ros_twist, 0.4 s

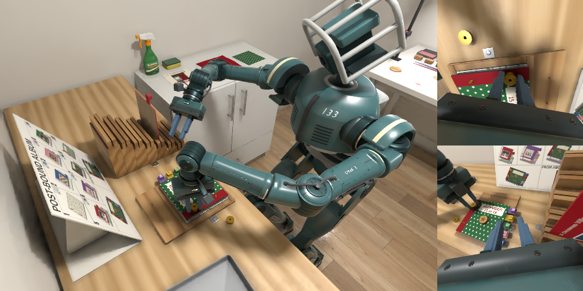R 516 -198 144, 67 47 -58, 58 -82 0, 28. L 569 26 51, 0 -1 -100, 97 -23 0, 24. Base. Camera 774 486 749, -39 -63 -67, -86 51 2

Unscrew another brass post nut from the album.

right_twist: {linear: {x: 0.000, y: 0.000, z: 0.000}, angular: {x: 0.00, y: 0.00, z: 0.00}}
right_gripper: {position: 0.028}
left_twist: {linear: {x: 0.000, y: 0.000, z: 0.001}, angular: {x: 0.01, y: 0.00, z: 1.41}}
left_gripper: {position: 0.039}
cmd_vel: {linear: {x: 0.000, y: 0.000}, angular: {z: 0.000}}
